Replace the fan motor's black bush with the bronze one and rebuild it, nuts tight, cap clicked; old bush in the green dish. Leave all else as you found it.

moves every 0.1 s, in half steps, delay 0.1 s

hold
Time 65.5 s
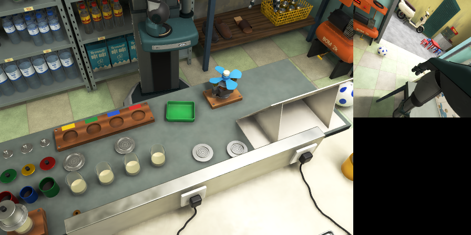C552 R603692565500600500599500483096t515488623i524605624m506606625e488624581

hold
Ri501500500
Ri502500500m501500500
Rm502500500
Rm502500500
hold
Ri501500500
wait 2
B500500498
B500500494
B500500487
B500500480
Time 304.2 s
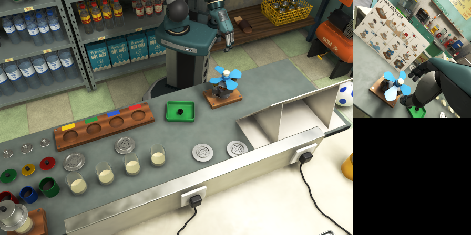C552 R546684486500600500537500407050t515514624i524579625m506580625e499624594

hold
hold
hold
hold
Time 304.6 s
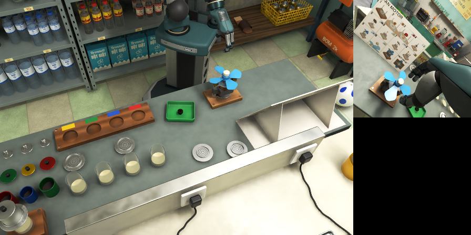C552 R547684486500600500537500407050t515514624i524579625m506580625e499624594

hold
hold
hold
hold
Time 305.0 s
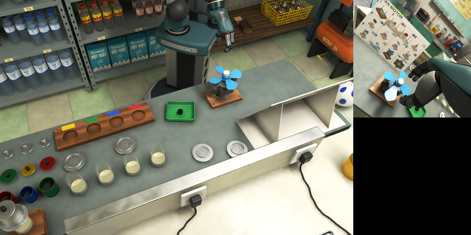C552 R547684486500600500537500407050t515514624i524579625m506580625e499624593

done
